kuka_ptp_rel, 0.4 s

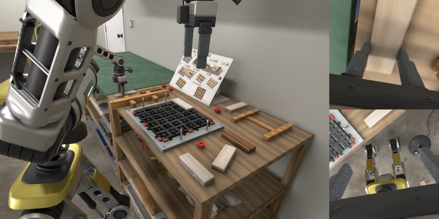R joints 152 15 -121 75 -32 100 -133, 395 -86 1258, 0 0 -100, 0 -100 0, 110. L joints 51 119 -88 91 110 -58 -8, 150 645 870, 0 0 -100, 43 -90 0, 45. Torso joints 392. Base. Camera 249 -558 1364, 14 88 -46, 99 -15 2

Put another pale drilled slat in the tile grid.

R: PTP_REL {A1 -0.05, A2 -0.01, A3 -0.02, A4 -0.05, A5 -0.01, A6 0.00, A7 -0.04}
L: PTP_REL {A1 -0.75, A2 3.41, A3 8.41, A4 3.93, A5 -0.58, A6 -7.09, A7 -1.24}
L: GRIP(36.1)
